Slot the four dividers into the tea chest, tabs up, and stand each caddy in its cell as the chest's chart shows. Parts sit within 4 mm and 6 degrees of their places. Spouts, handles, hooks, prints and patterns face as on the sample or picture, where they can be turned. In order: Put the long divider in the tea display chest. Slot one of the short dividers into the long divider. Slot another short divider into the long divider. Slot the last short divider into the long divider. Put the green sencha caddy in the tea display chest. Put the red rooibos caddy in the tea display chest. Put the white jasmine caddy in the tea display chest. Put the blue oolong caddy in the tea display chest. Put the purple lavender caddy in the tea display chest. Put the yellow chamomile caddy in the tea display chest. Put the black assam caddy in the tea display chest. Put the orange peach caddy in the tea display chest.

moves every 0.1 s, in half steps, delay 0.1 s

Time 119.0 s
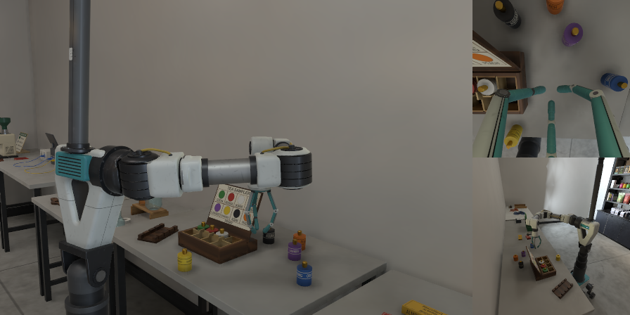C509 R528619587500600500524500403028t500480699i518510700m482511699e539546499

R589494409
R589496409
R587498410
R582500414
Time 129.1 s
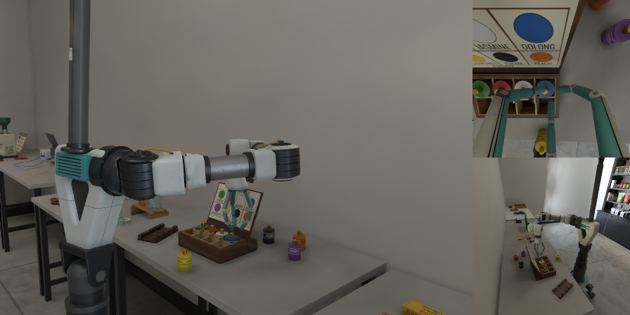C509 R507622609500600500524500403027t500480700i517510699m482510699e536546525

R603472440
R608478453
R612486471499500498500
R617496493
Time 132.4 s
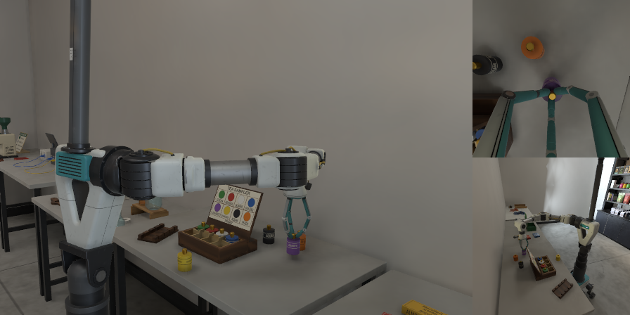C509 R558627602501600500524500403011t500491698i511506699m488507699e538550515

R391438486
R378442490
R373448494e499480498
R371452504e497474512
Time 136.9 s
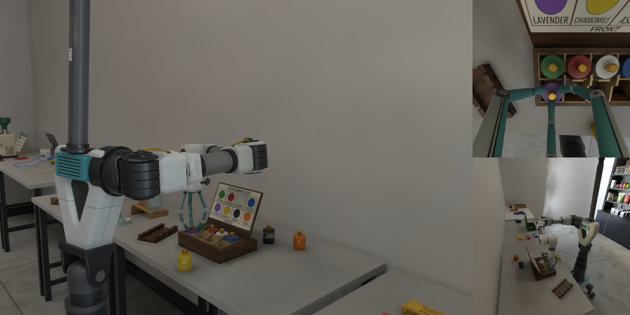C509 R462631633500600500524500403028t500480699i518510699m483511699e516549564

hold
R497480499
R497464497
R497454488
R496458471
R496468447498500501500
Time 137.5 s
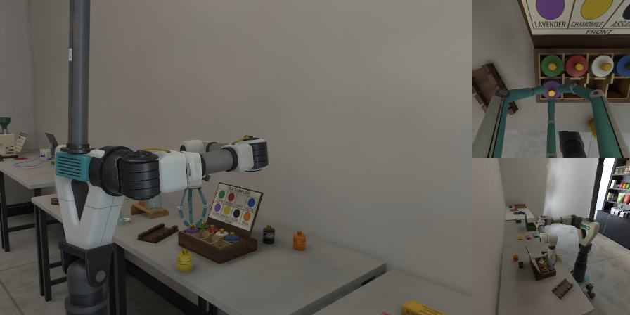C509 R462627633501600500524500403028t500480699i518510699m483510699e516547563

R497476423e534480452
R498484400
R498488385
R497490379
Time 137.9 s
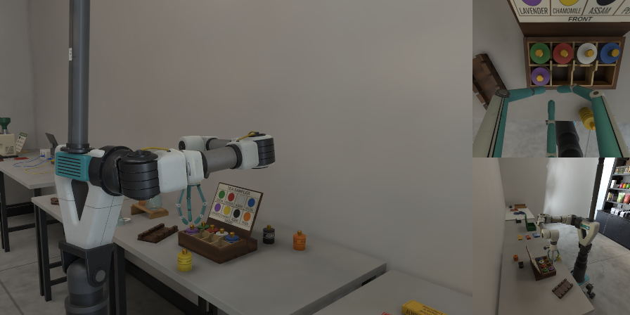C509 R462622621500600500524500403028t500480699i518510699m483510699e522543555

R497492379
R495492380
R495494380
R495496389
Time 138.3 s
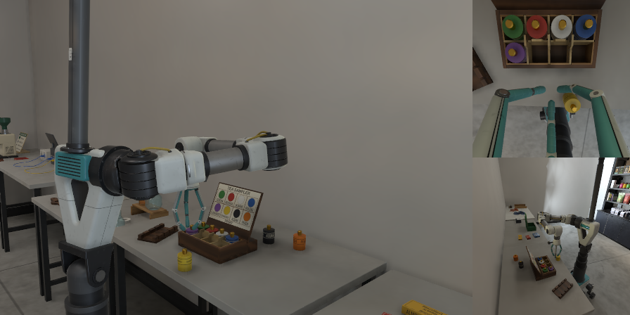C509 R462621599500600501524501403028t500480699i518510699m483510699e529542542

R496500401
R498510425
R496520447e514508461
R496528471
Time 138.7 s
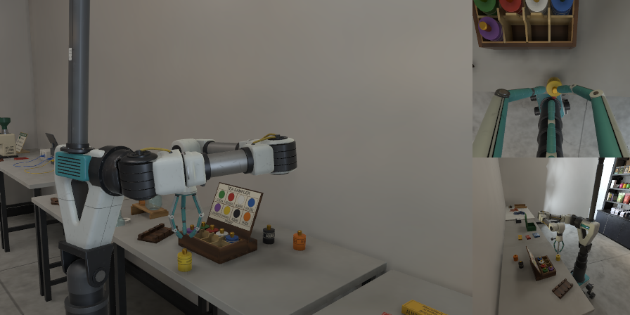C509 R462621580500600501524501403028t500480699i518510699m483510699e534543530

R497530488
R497522499
hold
hold
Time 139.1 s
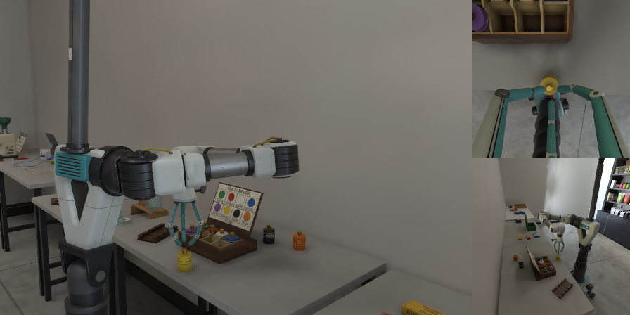C509 R462626577500600500524500403028t500480699i518510699m483510699e535545529

hold
R495508504
R494520507
R494528507
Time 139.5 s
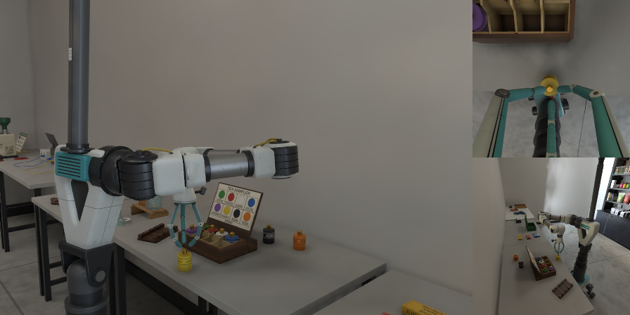C509 R462627577500600500524500403028t500480699i518510699m483510699e535545529

R495530504t500502500i498499500m502499500
R496526500t500504500i496498500m504497500
R497520499
Rt500504500i496498500m504497500
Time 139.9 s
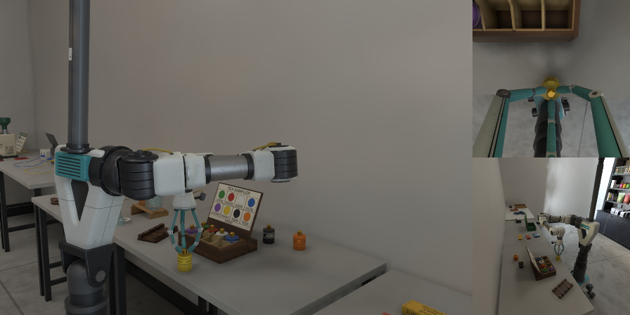C509 R461633578500600500524500403022t500483699i515509699m485509699e534548530

R497504499t500504500i496498500m504498500
Ri496498500m504498500
Rt500500501i496498500m504498500
Rt500503499i496497498m504497498
R498496501t500510496i488493495m511493495
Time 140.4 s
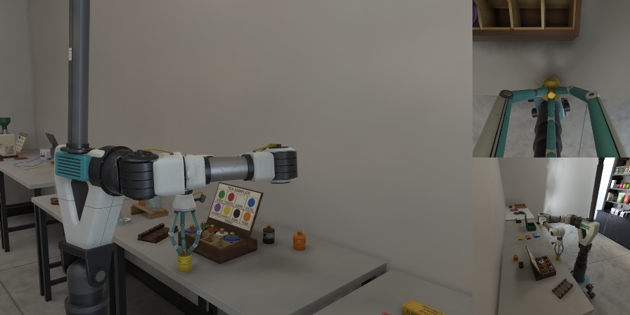C509 R461634578500600500524500403015t500485700i512507700m489506700e534549530

R498482501t500516493i481489491m518489491
R498464505t500516494i480489491m520489491
R501454522t500514495i481488491
R505450541
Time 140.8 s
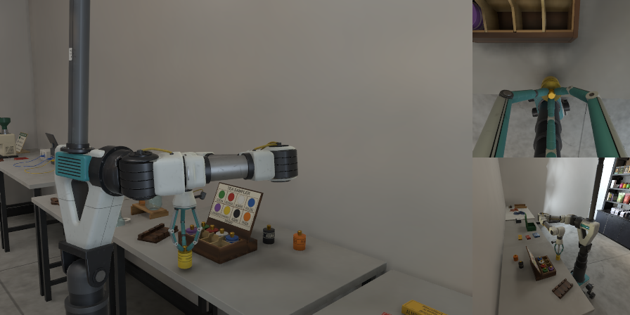C509 R462630578500600500524500403011t500488698i510507699m490506699e534548530

R511448565e493470518
R514446583
R516444596502500499500
R518446601
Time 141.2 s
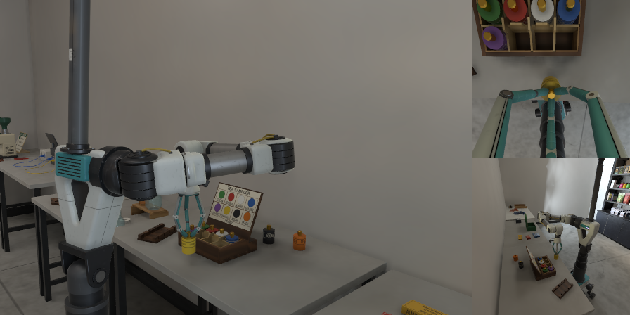C509 R464621591500600499524500403011t500488698i511507699m490506699e532543534

R520450605
R521454604
R521462598
R519472588
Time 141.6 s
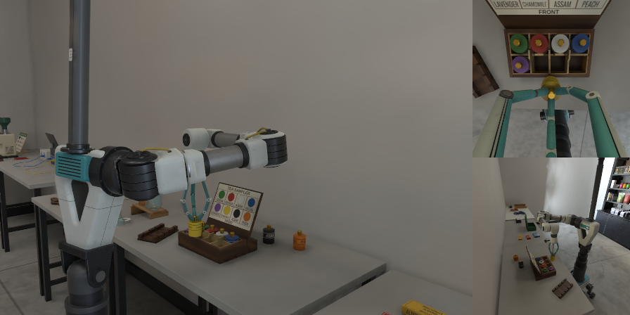C509 R468613610500600500524500403011t500488698i511507699m490506699e528539543

R515486570e482492530
R511498550
R506514528
R501524513
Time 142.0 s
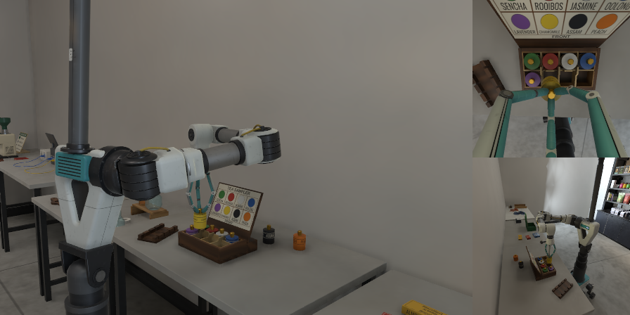C509 R471611622500600500524500403011t500488698i511507699m490506699e524538550

R499520503502500499500
hold
hold
hold
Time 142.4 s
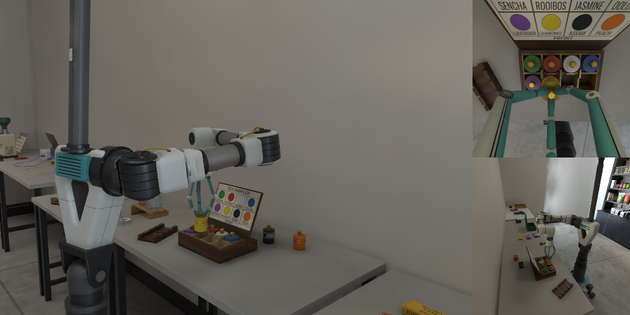C509 R472614623500600500524500403011t500488698i511507699m490506699e524540551

hold
R497504499497500499500
R497510499495500498500i481487491m520490491
R497518499
R498524501
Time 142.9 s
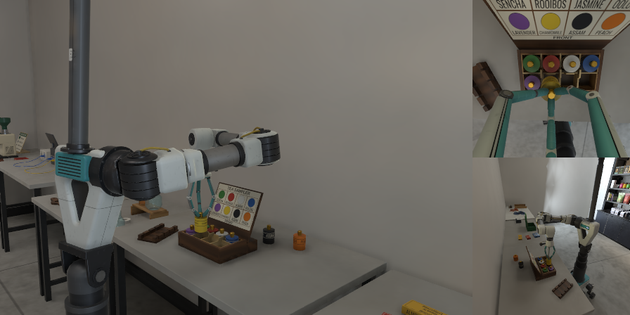C509 R472615622501600499524499403011t500488698i511507699m490506699e524540552

R497530499
R497534499
R497538499
R497540499
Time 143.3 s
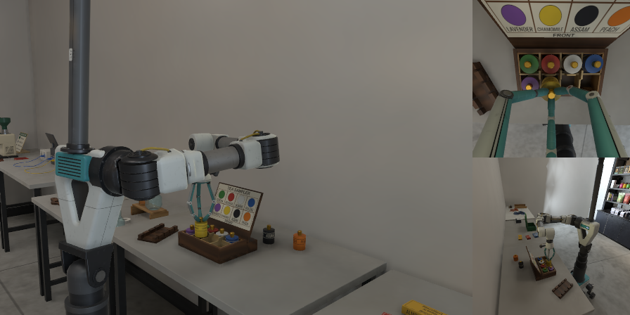C509 R472621622501600498524498403011t500488698i511506699m490506699e523543553

R498538501
R498534501
R497528499
R497520499t500510497i485490494m515492494
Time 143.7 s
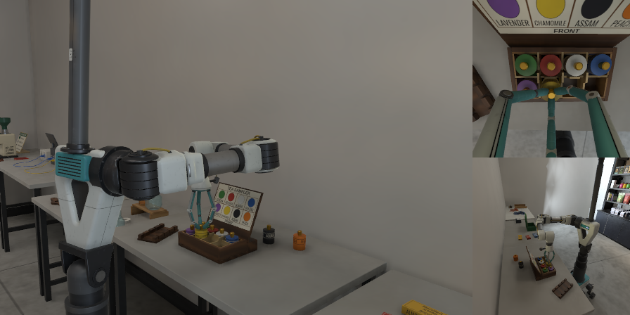C509 R472628623501600498524498403011t500488698i511506699m490506699e523546553

R496512500t500503499i495497498m505497498
Rt500499500i501500500m499500500
Rt500499500i501501500m499501500
Rt500499500i501501500m499501500
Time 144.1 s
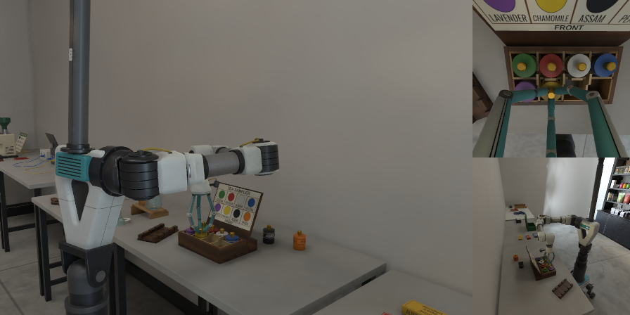C509 R472631623501600498524498403013t500486698i512507699m489506699e523548553

Rt500498500i502501500m498501500
Rt500496500i503502500m497502500
hold
Ri503501500m496502500
Rt500499500i502501500
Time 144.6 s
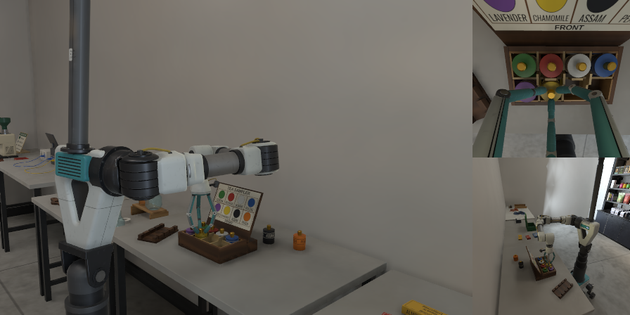C509 R472631623501600498524498403022t500482699i516509699m486509699e523548553

Rt500499501
Rt500498501
Rm499501500
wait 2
R497480499
R500460500
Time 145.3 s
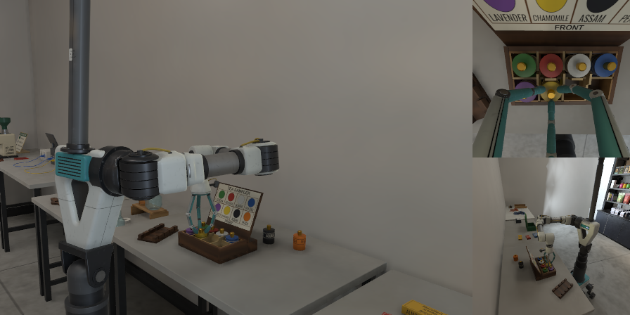C509 R472631623501600498524498403028t500480700i517510699m482510699e523548553

R512438503500496500500
R527428508500492500500
R548416516500486500500
R564412522500478500500
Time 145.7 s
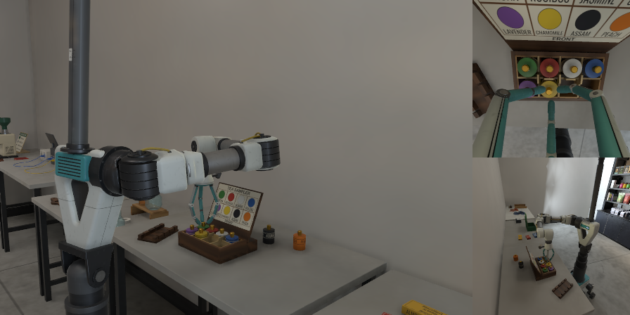C509 R475621624501600498527498404028t500480700i517510699m482510699e524544552

R575408526500474500500
R579408526500472500500e504462483
R582408528500472500500e501464487
R584410529500472500500e496462491
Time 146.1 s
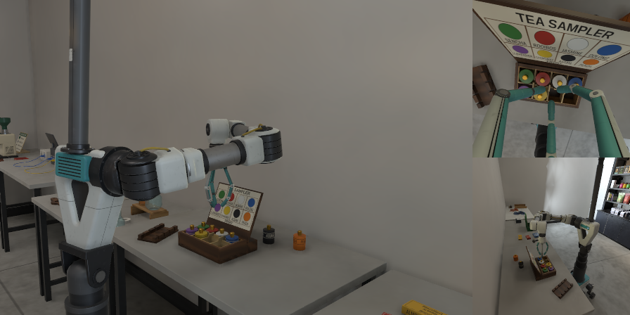C509 R489605628501600498542498409028t500480700i517510699m482510699e525537549

R587414530502472499500e494468501
R590420531502472499500e488474503
R594436535502472499500e487482515
R601450541502472499500e482484523
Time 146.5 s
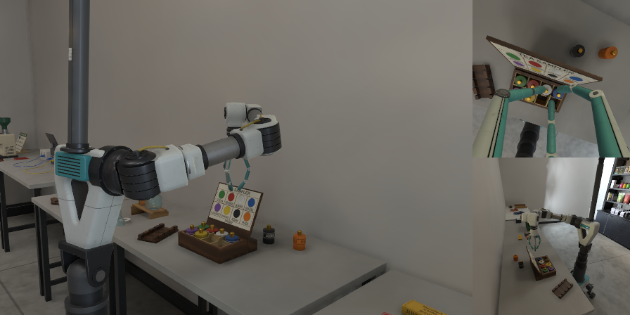C509 R506590634500600499557499418028t500480700i517510699m482510699e524531548

R604476544502470499500
R606500543501470497500
R600534539501468497500
R592560532502468499500
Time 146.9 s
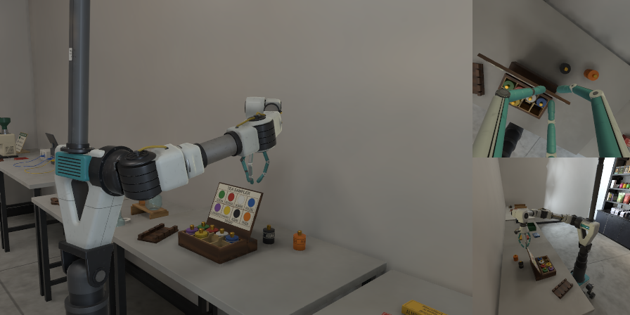C509 R525586642500600499571500430028t500480700i517510699m482510699e520530554

R579584520502470499500
R562598512502470499500
R540610502501470497500
R520614496501472497500
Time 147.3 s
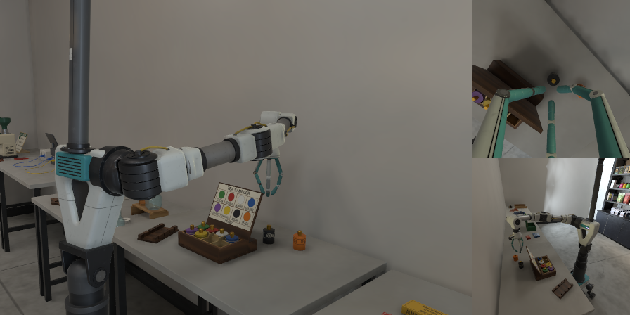C509 R539602645499600499583500445028t500480700i517510699m482510699e518537559

R501608493502480499500
R492596491502486499500
R489574494
R492552497
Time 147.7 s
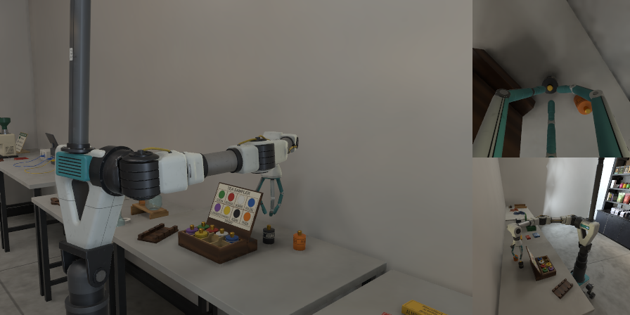C509 R541622644500600500590500456028t500480700i517510699m482510699e521547557

R497526497
hold
R497500499
hold
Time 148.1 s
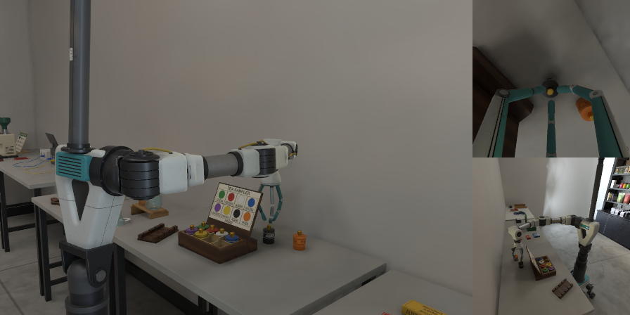C509 R540627644500600500590500456028t500480700i517510699m482510699e521550556

hold
R497506497494500507500
R495516493491500510500
R494526496491500510500
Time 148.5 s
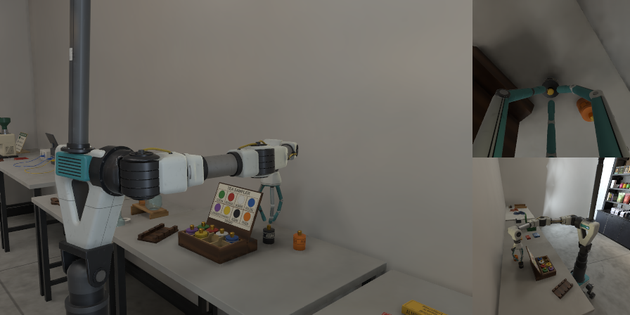C509 R540628644498600498590501456028t500480700i517510699m482510699e521551557

R495526498t500503500i498499500m501499500
R497522497t500505500i496498500m503498500
R497516497t500505500
Rt500505500i496498500m503498500
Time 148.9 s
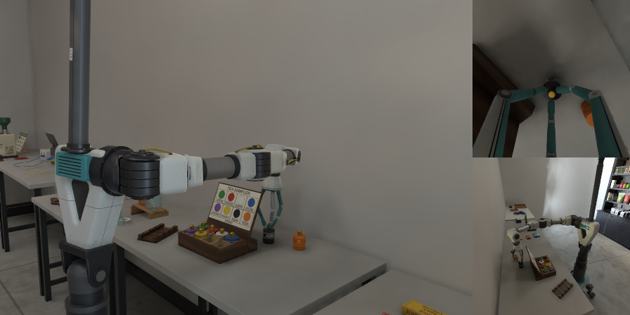C509 R540633643494600495590503456022t500483700i515509699m484509699e518554561

Rt500505500i496498500m503498500
Rt500505500i496498500m503498500
Rt500501500i496497500m503498500
R497498499t500503499i497498499
R497496499t500509496i490493495m510494496
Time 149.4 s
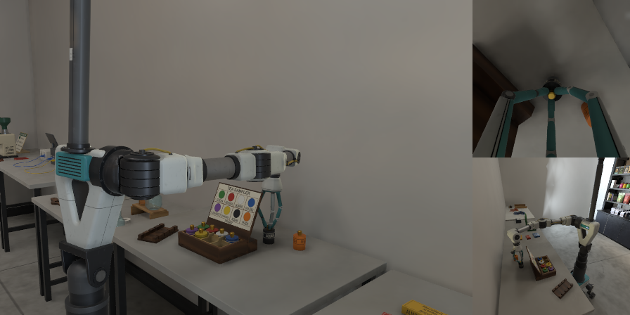C509 R540634643494600495590503456014t500487700i511507700m487507700e518555561

R497480497t500516494i483490492m518490493
R499458494t500517493i480488491m521489491
R509432481t500516494
R519416468t500510496i487492494m514492494
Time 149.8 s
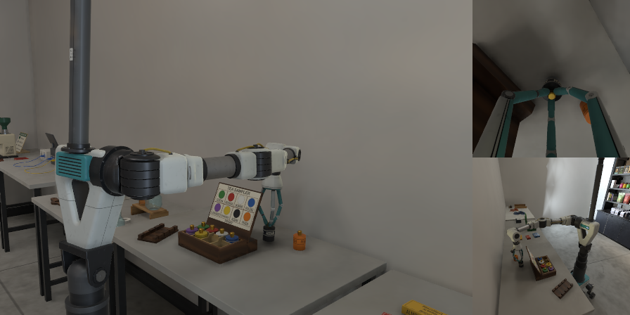C509 R540630643494600495590503456011t500490698i510506699m488507699e519553560

R529406452t500511496i484490493m516490493
R533400442t500513495i482489492m518489492
R531398432t500515495i480488491m520488491
R524402426499500498500
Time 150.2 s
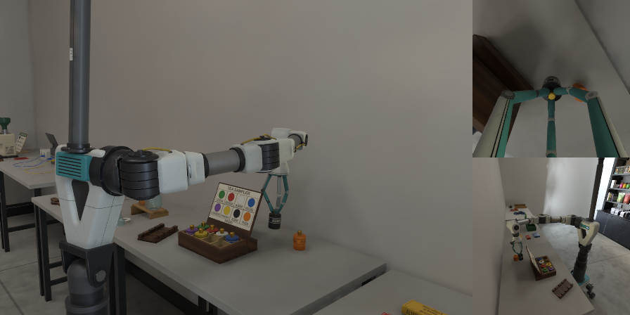C509 R546613634495600496590503456011t500490698i510506699m488507699e524546553

R508416422
R486432423
R457454423
R432470425e528488414
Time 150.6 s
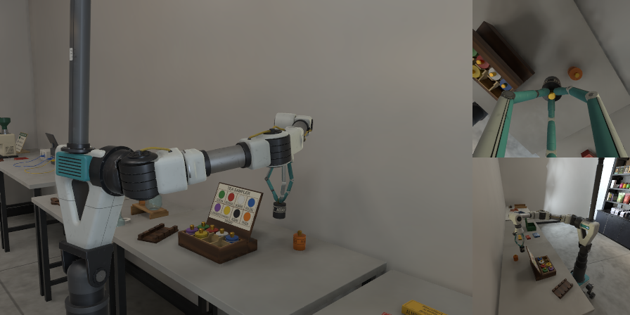C509 R547599621496600496590502456011t500490699i510506699m488507699e530538539

R408486429
R392496438
R382506455
R377512473
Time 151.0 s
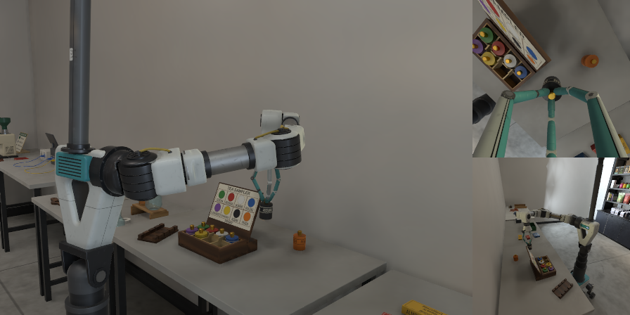C509 R531597609496600496590502456011t500490699i510506699m488507699e535537524

R376520491
R376524506
R377526514500502500500
R377528519e488508547
